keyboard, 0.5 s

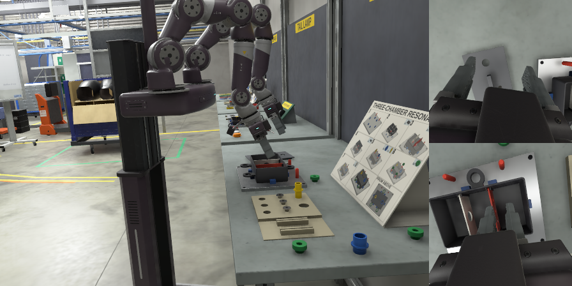R 174 304 1195, 41 91 -2, -3 -1 -100, 20. L 275 278 1490, 41 91 -10, -23 0 -97, 78. Base. Camera 410, -1 21 98, 100 7 0

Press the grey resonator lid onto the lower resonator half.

R> a2 r44 s108 e11 z30 L> a17 f22 w5 e20
